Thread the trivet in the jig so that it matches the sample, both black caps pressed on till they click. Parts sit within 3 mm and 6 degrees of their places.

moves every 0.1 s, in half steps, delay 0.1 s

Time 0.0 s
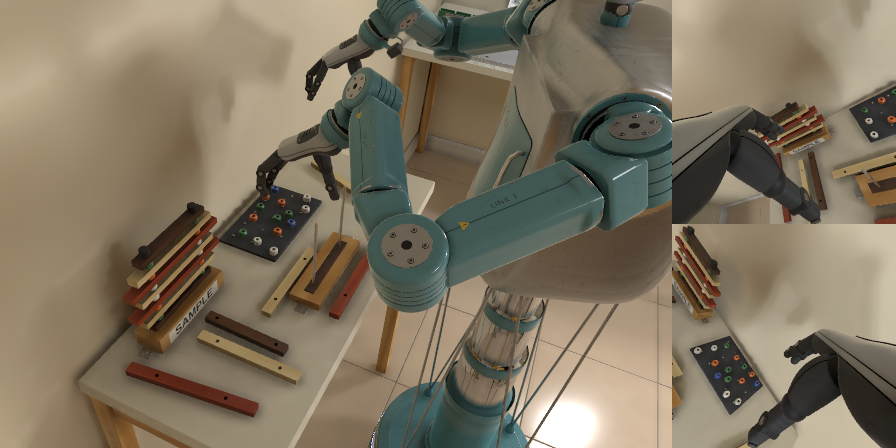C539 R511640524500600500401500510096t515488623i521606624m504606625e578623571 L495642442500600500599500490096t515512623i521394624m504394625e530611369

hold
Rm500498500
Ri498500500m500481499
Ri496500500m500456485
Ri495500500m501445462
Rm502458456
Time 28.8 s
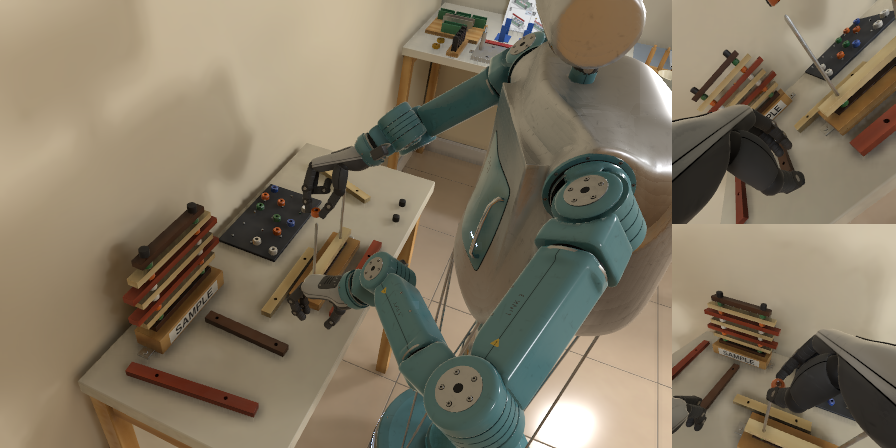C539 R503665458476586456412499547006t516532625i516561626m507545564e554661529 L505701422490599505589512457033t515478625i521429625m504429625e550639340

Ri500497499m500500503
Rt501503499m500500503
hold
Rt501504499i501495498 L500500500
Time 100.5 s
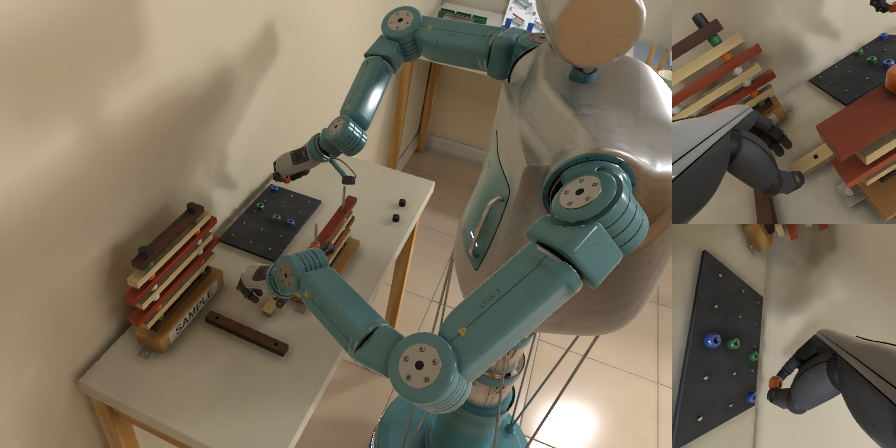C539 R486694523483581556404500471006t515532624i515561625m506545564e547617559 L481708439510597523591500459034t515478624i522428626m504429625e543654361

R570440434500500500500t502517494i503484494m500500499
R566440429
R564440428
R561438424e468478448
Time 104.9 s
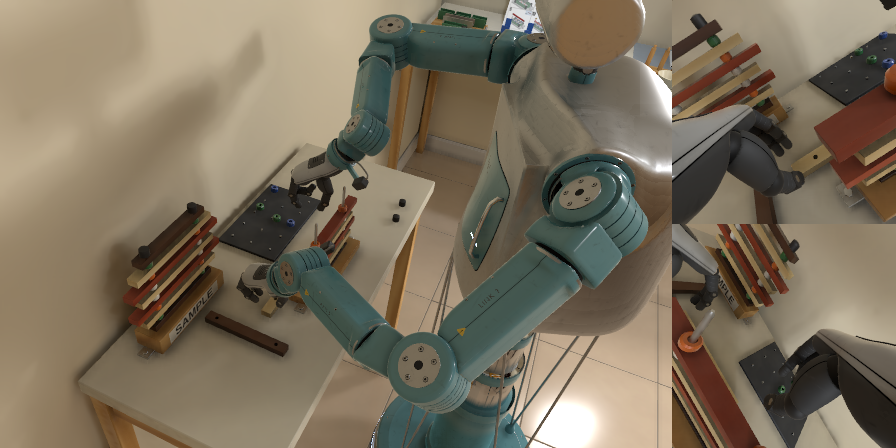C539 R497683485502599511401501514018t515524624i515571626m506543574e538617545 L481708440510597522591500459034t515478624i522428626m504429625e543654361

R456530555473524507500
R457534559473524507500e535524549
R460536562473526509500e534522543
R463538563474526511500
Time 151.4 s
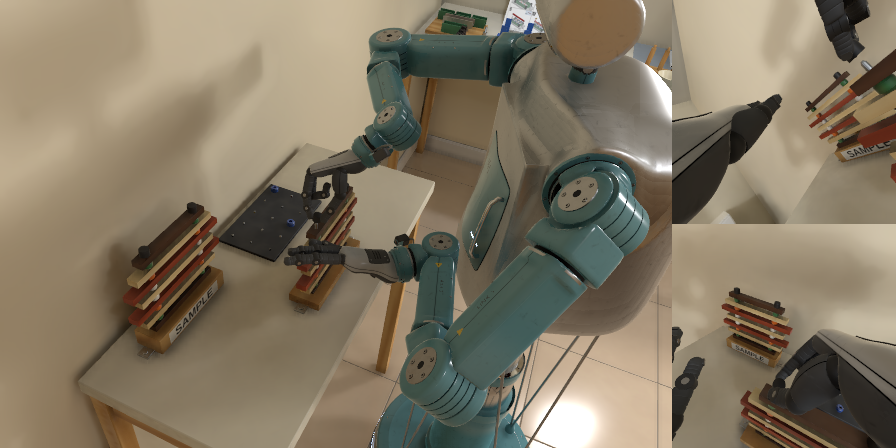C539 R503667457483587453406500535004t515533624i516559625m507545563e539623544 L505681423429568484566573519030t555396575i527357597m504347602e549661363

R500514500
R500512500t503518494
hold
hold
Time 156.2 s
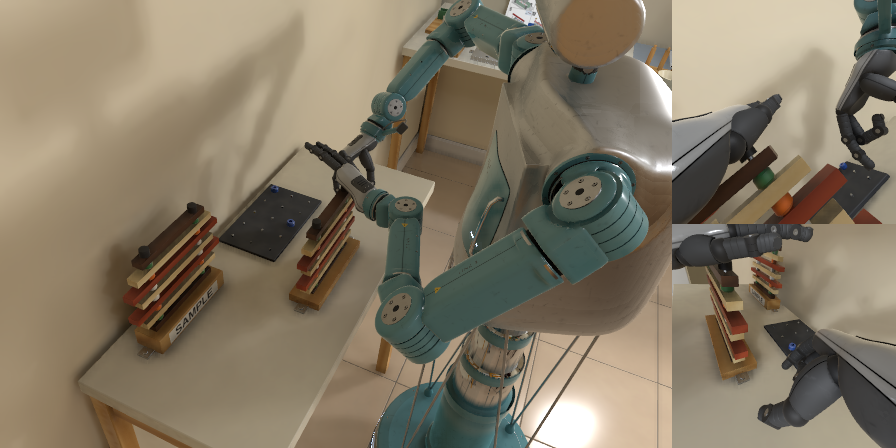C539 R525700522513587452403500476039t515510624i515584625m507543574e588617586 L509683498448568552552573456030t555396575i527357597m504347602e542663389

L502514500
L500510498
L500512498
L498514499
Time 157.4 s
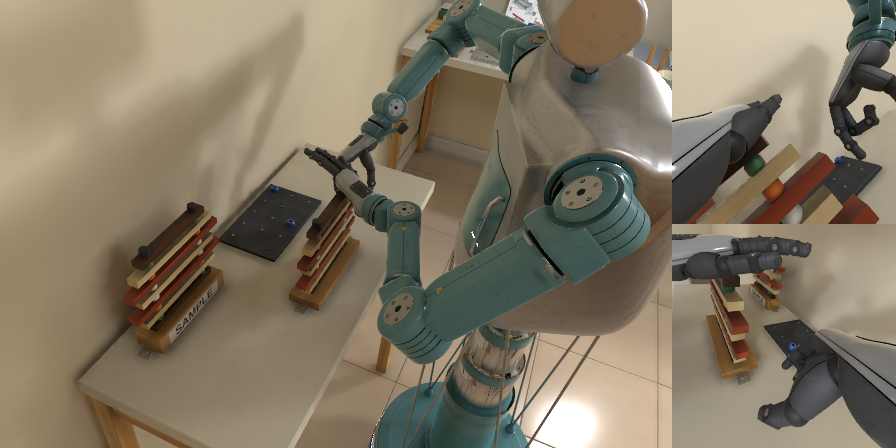C539 R525700521513587452403500475039t515510624i515584625m507543574e588617586 L509686498449570551552572454030t555396575i527357597m504347602e542663389

L500528498
L498530499
L498532499
L498534499
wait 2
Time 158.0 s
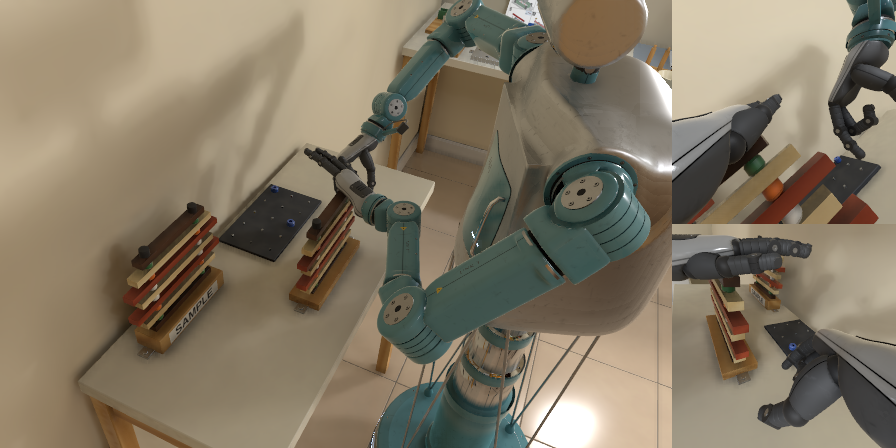C539 R525700521513587452403500475039t515510624i515584625m507543574e588617586 L509686498450570551552571454030t555396575i527357597m504347602e542663389

L498536499
L498538499
L498540499
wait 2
L498532499505498505500
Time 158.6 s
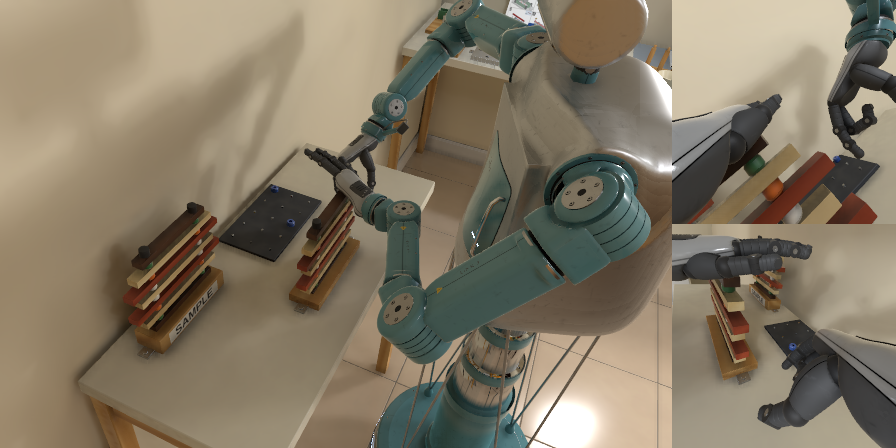C539 R525700521513587452403500476039t515510624i515584625m507543574e588617586 L510686498450570550553571453030t555396575i527357597m504347602e542663389

L498522499
L498512499
L498502499
L500494500
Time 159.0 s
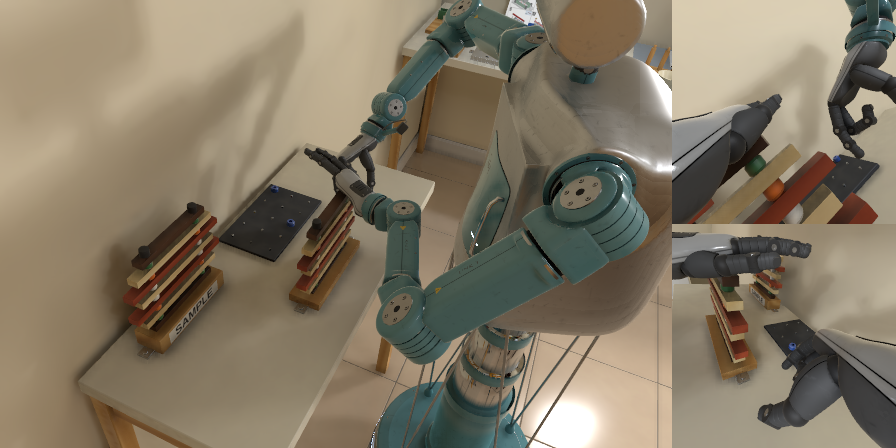C539 R525700521513587452403500476039t515510624i515584625m507543574e588617586 L510686498450571550553571453030t555396575i527357597m504347602e542663389

L500488500e500498500
L500488500
hold
hold
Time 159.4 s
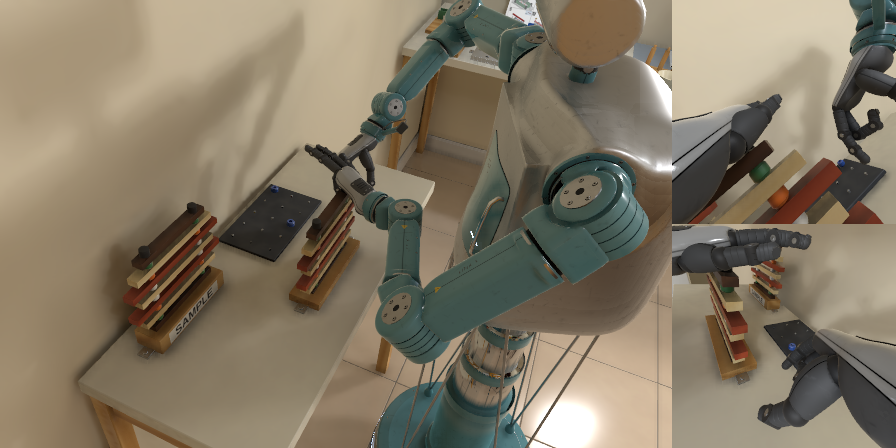C539 R525700522513587452403500475039t515510624i515584625m507543574e588617586 L509684498448569551552573455030t555396575i527357597m504347602e542663389

hold
L500504500
L498510500
L499512502
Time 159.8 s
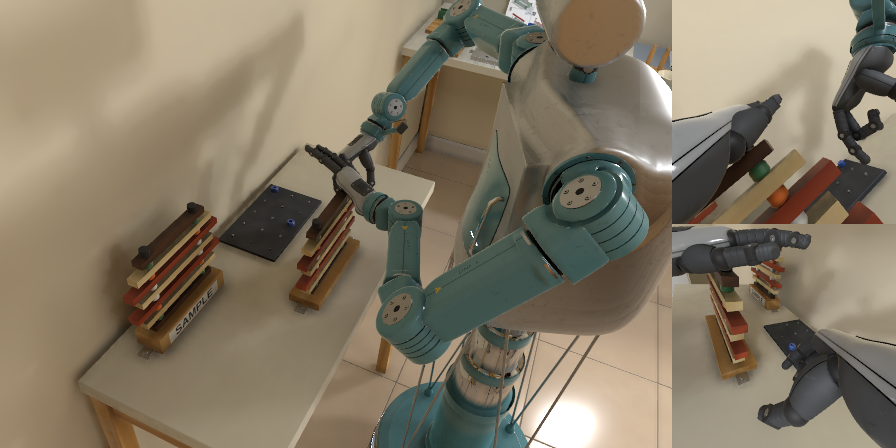C539 R525700522513587452403500475039t515510624i515584625m507543574e588617586 L509684498448568552552573455030t555396575i527357597m504347602e542663389

L500512500
L500512500
L500516500
L498520500
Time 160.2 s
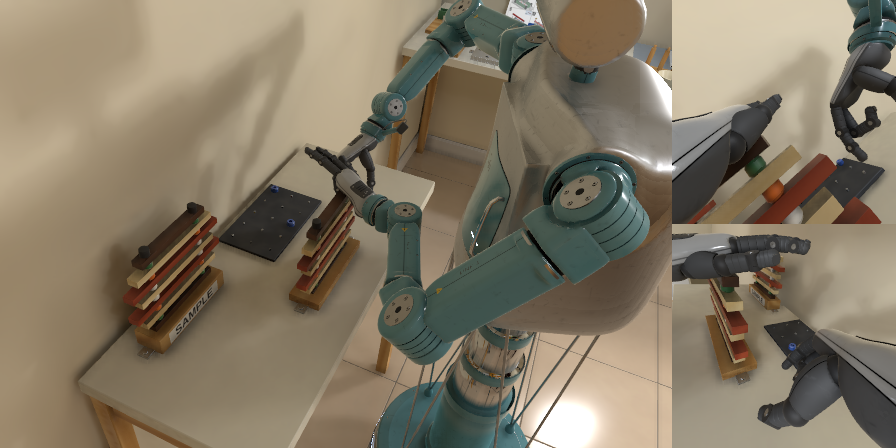C539 R525700521513587452403500475039t515510624i515584625m507543574e588617586 L509686498448568552551573455030t555396575i527357597m504347602e543664389

L498524499
L498528499
L498530499
hold
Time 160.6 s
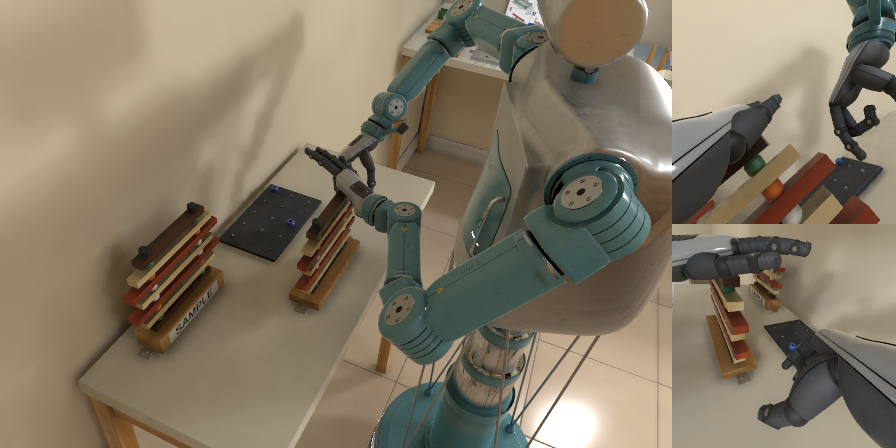C539 R525700521513587452403500475039t515510624i515584625m507543574e588617586 L509686498449569551552572454030t555396575i527357597m504347602e543664389

L498530499
hold
hold
L498522499
L498516500
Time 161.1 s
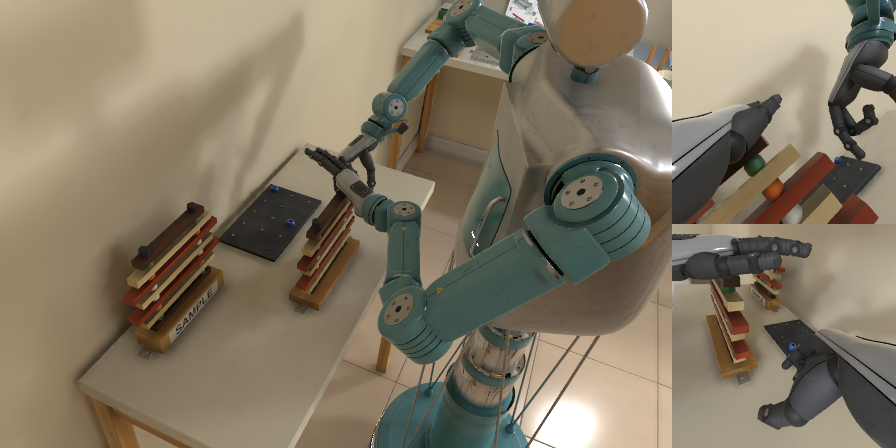C539 R525700521513587452403500475039t515510624i515584625m507543574e588617586 L510686498449570551552572454030t555396575i527357597m504347602e542663389

L498508500
L498500500
L498494500
L498486500e496496499
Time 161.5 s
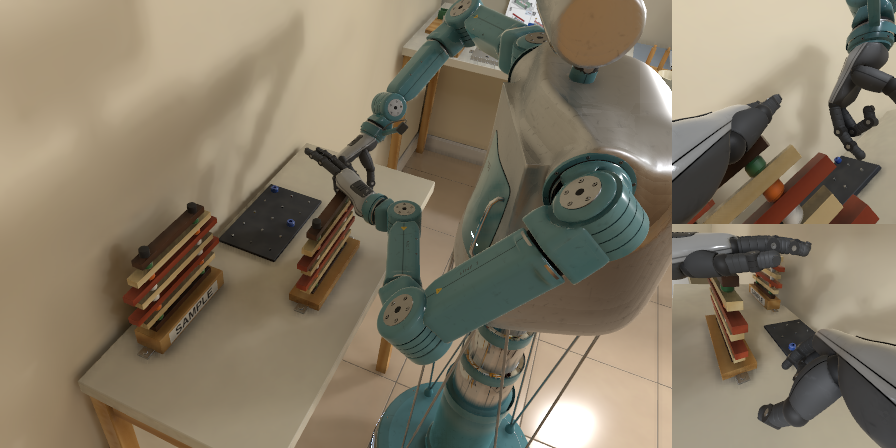C539 R525700521513587452403500475039t515510624i515584625m507543574e588617586 L510686498449570551552572454030t555396575i527357597m504347602e542664389

L500478500e491492498
L500470498502500501500e491490496
L499468490e491488488
L494470477
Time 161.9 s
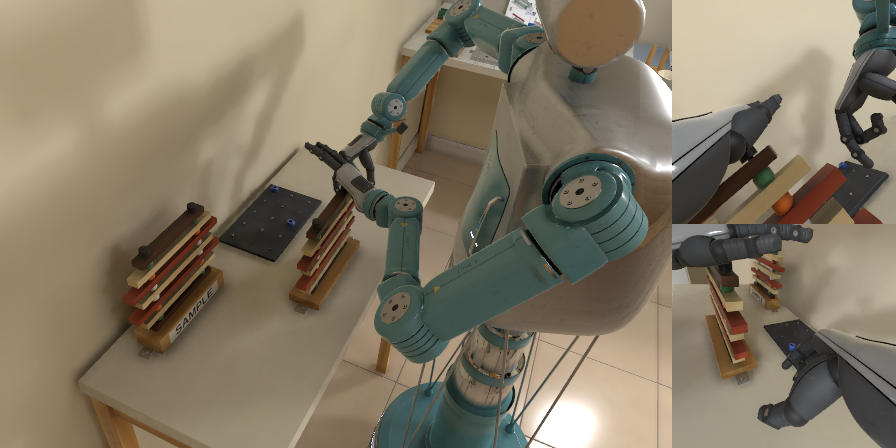C539 R524700522513587452403500475039t515510624i515584625m507543574e588617586 L509682498449568552552573455030t555396575i527357597m504347602e541662389

L486480452
L477490427
L465500414e501476415
L457508412e503472417
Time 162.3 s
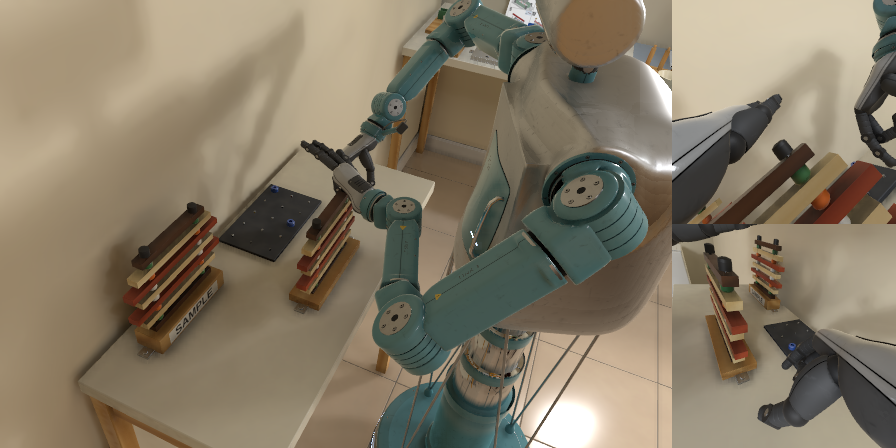C539 R525700522513587452403500475039t515510624i515584625m507543574e588617586 L507677489448568552552573455030t555396575i527357597m504347602e540659379

L454508417e509472423
L460504424e514474432
L471506445
L483514467
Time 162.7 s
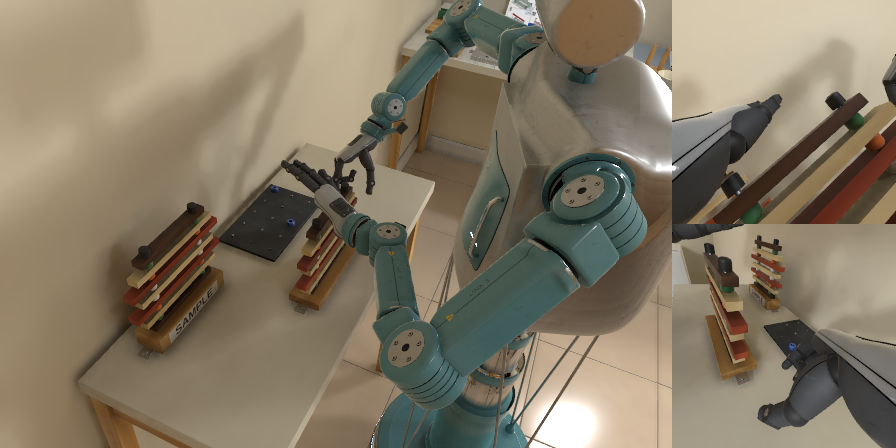C539 R524700522513587452403500476039t515510624i515584625m507543574e588617586 L498678471448568552551573455030t555396575i527357597m504347602e541653363

hold
hold
L500500500
hold
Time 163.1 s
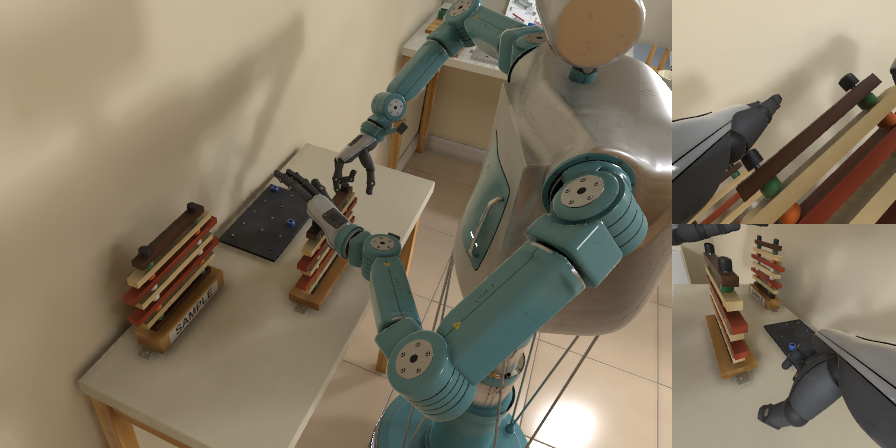C539 R525700522513587452403500476039t515510624i515584625m507543574e588617586 L495680467448568552551573455030t555396575i527357597m504347602e543653360

hold
L500512502
L500522502
L500524500
L500520500
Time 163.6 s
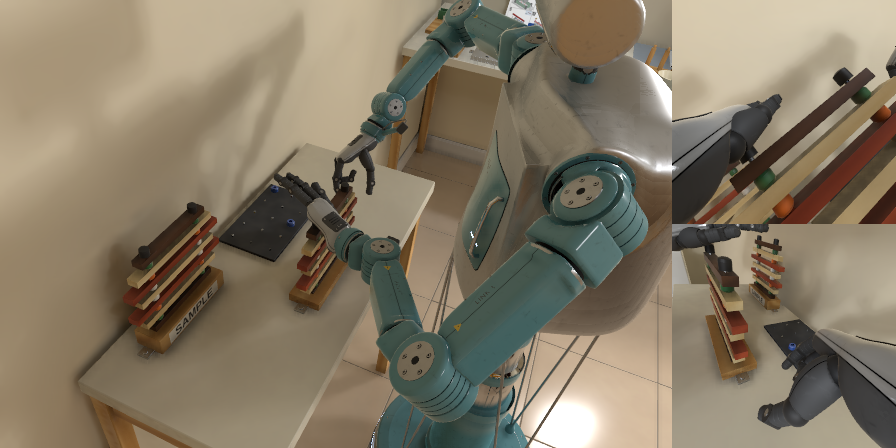C539 R525700522513587452403500475039t515510624i515584625m507543574e588617586 L495683467448568552551573455030t555396575i527357597m504347602e544654360

L500518500
L500514500
L500514500
L500516500
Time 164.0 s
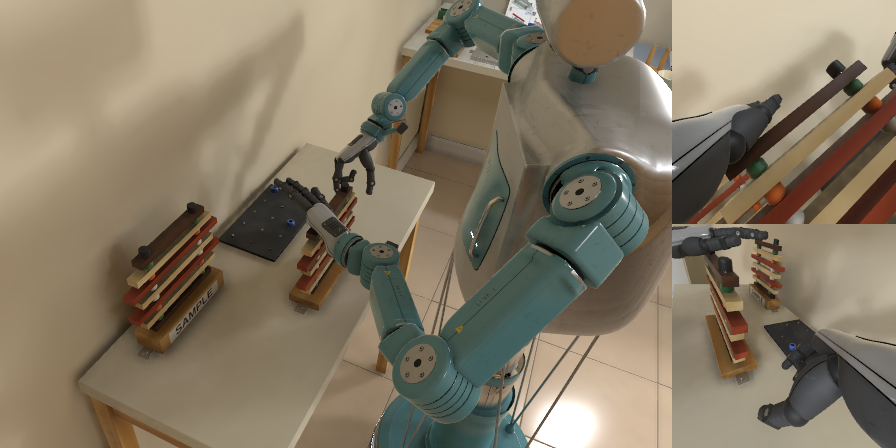C539 R525700521513587452403500475039t515510624i515584625m507543574e588617586 L495685467448568552551573455030t555396575i527357597m504347602e545656361

L500520500
L500524500e503506503
L500528498
L500530498
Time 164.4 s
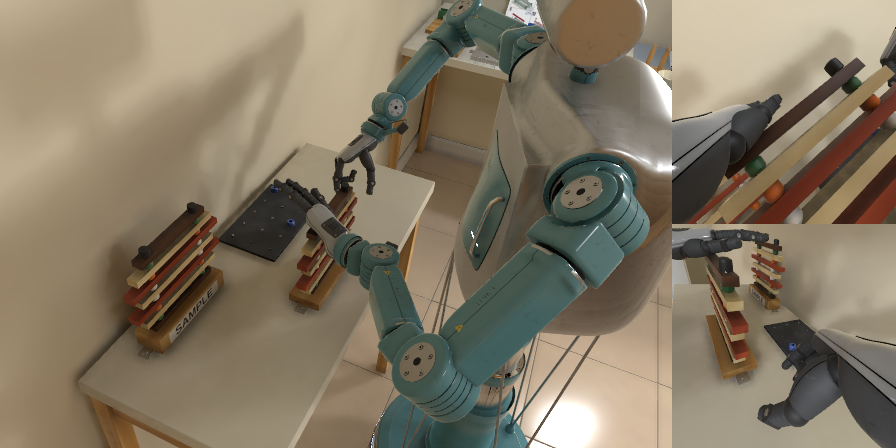C539 R525700521513587452403500475039t515510624i515584625m507543574e588617586 L495686467449568552551573455030t555396575i527357597m504347602e545656361

hold
hold
hold
L500522500
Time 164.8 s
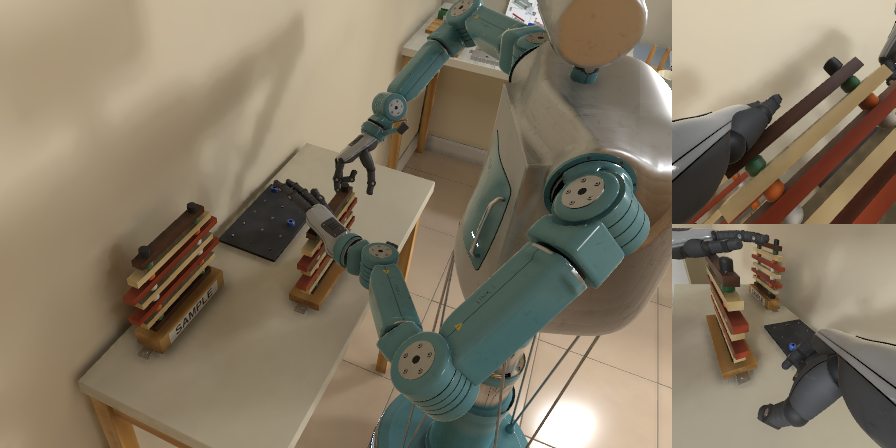C539 R525700521513587452403500475039t515510624i515584625m507543574e588617586 L495686467449569551552572454030t555396575i527357597m504347602e544655361

L500516500
L500508500
L500500500
L500494502
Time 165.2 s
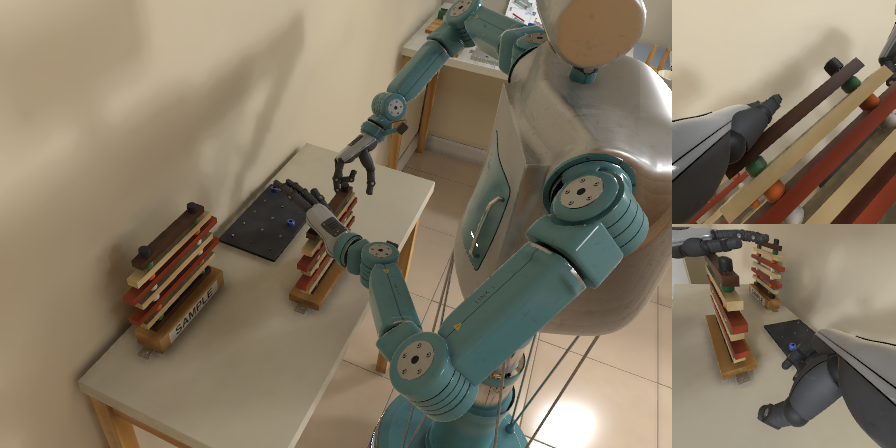C539 R525700521513587452403500475039t515510624i515584625m507543574e588617586 L496686467449570551552572454030t555396575i527357597m504347602e544655361

L500488502
L500478502
L500470498
L502472491500498502500
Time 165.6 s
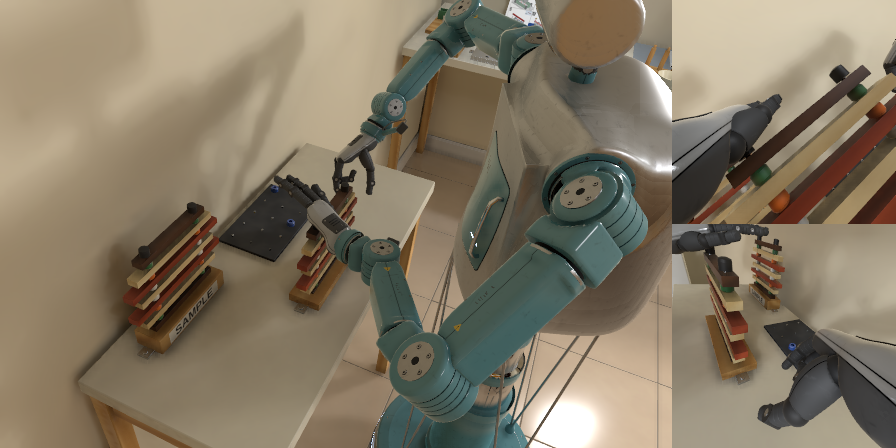C539 R525700522513587452403500475039t515510624i515584625m507543574e588617586 L496682467449568552552573455030t555396575i527357597m504347602e544655360

L508480483500496500500
L521494462500492500500e517492469
L531508436500488500500e535496452
L537520420500486500500e550500444
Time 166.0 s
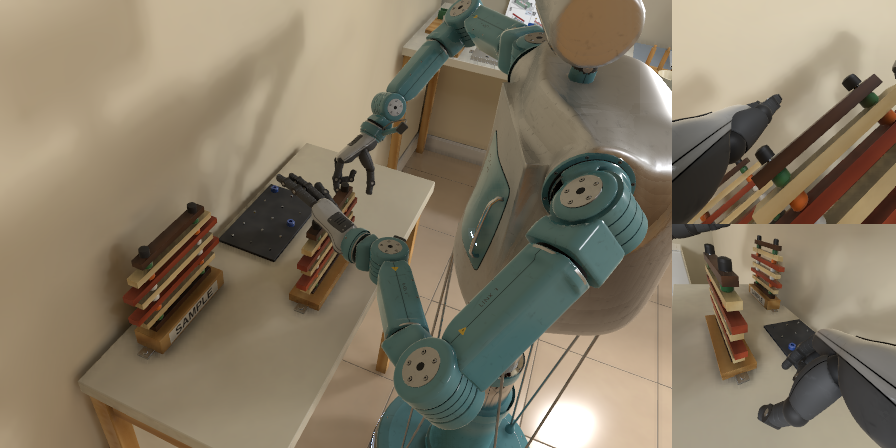C539 R524700522513587452403500475039t515510624i515584625m507543574e588617586 L498679461446568550553573457030t555396575i527357597m504347602e545653356

L540524413500484500500e557498442
L540526413500484500500e560494443
L538530414500484500500e559490448
L537542418500484500500e555492457
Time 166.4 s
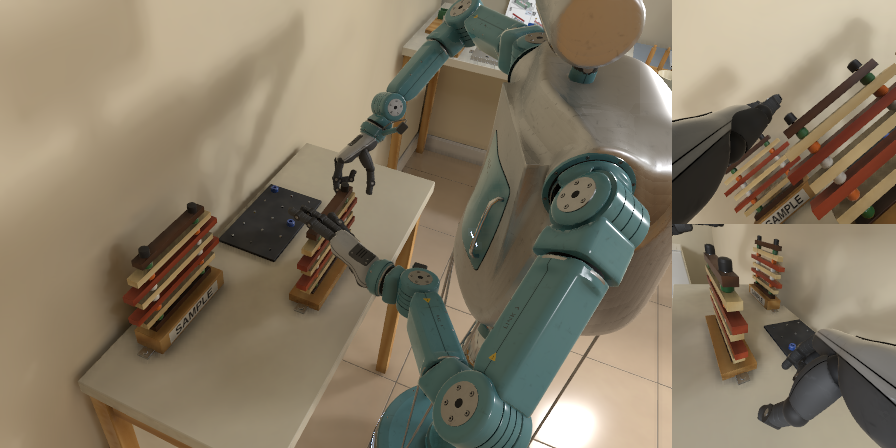C539 R525700521513587452403500475039t515510624i515584625m507543574e588617586 L506684443441568543558573464030t555396575i527357597m504347602e556652344

L534552423500484500500e549494467
L532560430500484500500e542498477
L527560437500486500500
L519548454498490500500
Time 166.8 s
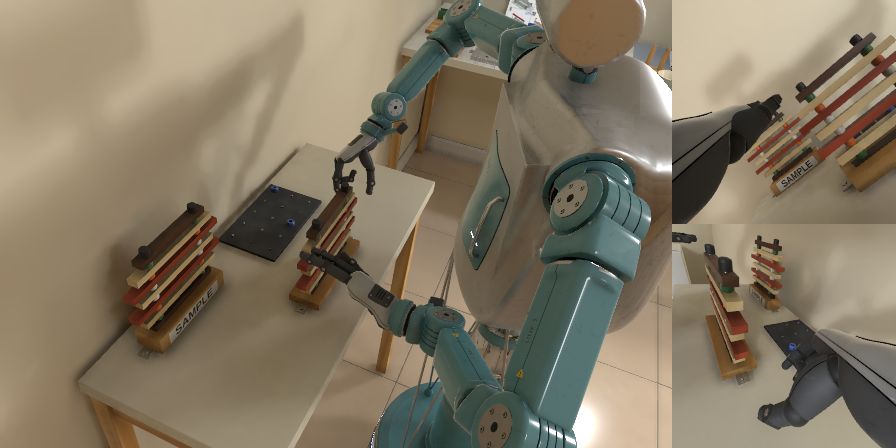C539 R525700521513587452403500475039t515510624i515584625m507543574e588617586 L513695427436568537561573471030t555396575i527357597m504347602e567650336

L513532472
L507516486
L501506496500498500500
hold
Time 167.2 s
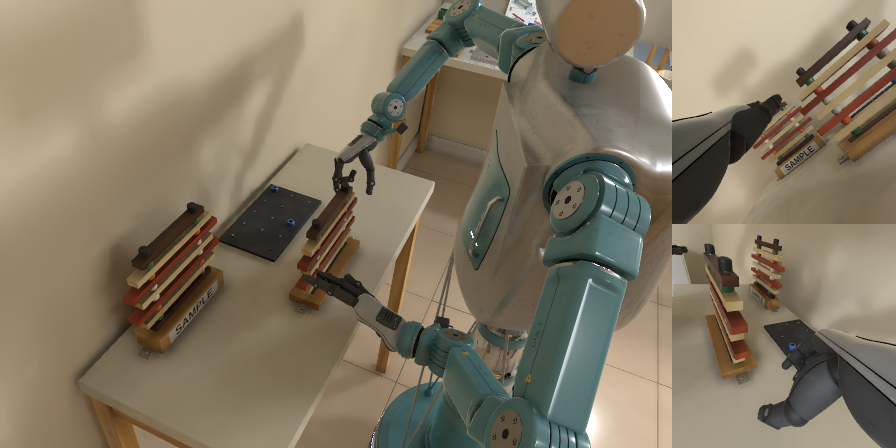C539 R525700522513587452403500476039t515510624i515584625m507543574e588617586 L515701421435568534562573472030t555396575i527357597m504347602e570651335

hold
hold
hold
hold
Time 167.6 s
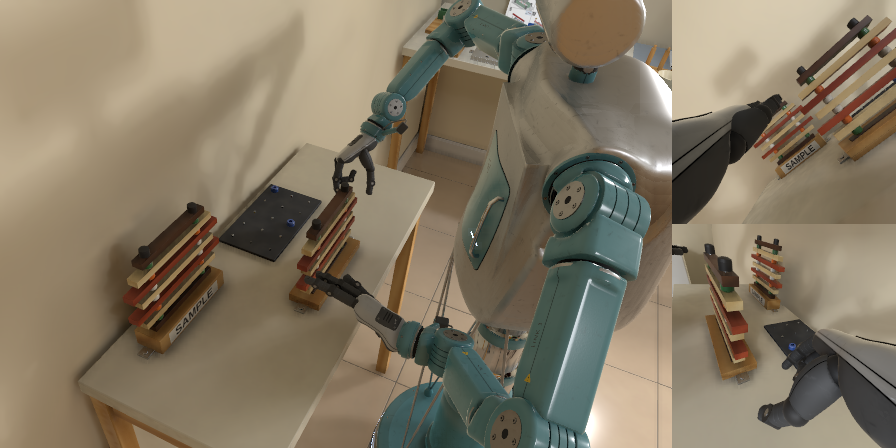C539 R525700521513587452403500475039t515510624i515584625m507543574e588617586 L515701421435568534562573473030t555396575i527357597m504347602e570651335

hold
hold
hold
hold
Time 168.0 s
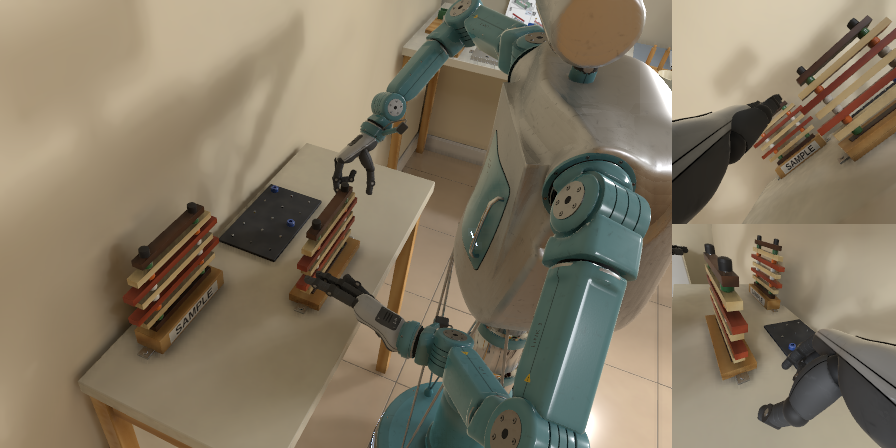C539 R525700521513587452403500475039t515510624i515584625m507543574e588617586 L515701421435568534562573473030t555396575i527357597m504347602e570651335

done
